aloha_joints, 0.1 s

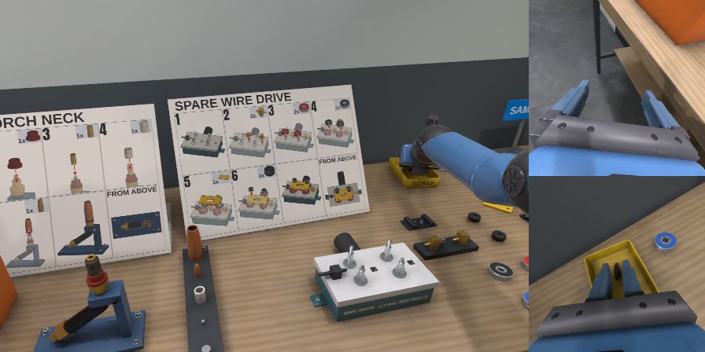R joints 33 48 36 -16 -34 -160, 712 -659 26, 55 -53 -64, -69 -72 0, 23. L joints 10 -26 121 -33 -48 -139, 411 368 -19, 63 53 -57, 64 -77 0, 94. Torso joints 618. Base. Camera 177 168 479, 74 -48 -47, -54 -84 -1
[0.181, -0.456, 2.109, -0.571, -0.843, -2.425, 1.00, 0.568, 0.829, 0.621, -0.274, -0.600, -2.784, 0.24, 0.618, 0.000, 0.000, 0.000]

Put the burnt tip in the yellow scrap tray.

[0.181, -0.456, 2.109, -0.571, -0.842, -2.425, 1.00, 0.568, 0.829, 0.621, -0.274, -0.600, -2.784, 0.31, 0.618, 0.000, 0.000, 0.000]
